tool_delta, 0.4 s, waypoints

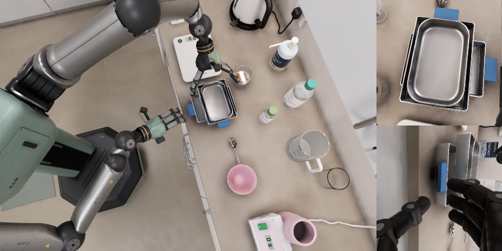R -32 984 271, 76 44 47, 38 -90 23, 21, tips 0 -20 145, 23 18 146, 0 18 146, -23 18 146. L 106 914 382, 26 79 -56, -94 6 -34, 126, tips 0 86 139, 23 -85 139, 0 -85 139, -23 -85 139. Camera 1033, 1 97 24, 100 -1 0

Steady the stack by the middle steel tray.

R499500520503504498501t500500500i500500500m500500500r500500500 L487500554t500483508i500509504m500509504r500509504
